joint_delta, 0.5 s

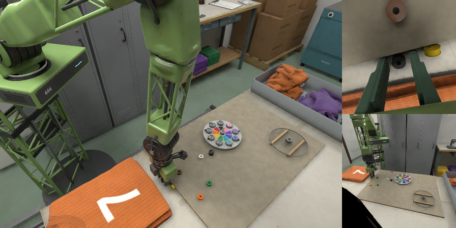R joints 16 63 126 0 -8 -66, 649 -166 3, 0 0 -100, 76 -65 0, 33. Torso joints 849. Base. Camera 779 -555 741, -18 71 -68, 97 24 -1

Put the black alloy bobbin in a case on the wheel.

R500501499500499500482 B500500500
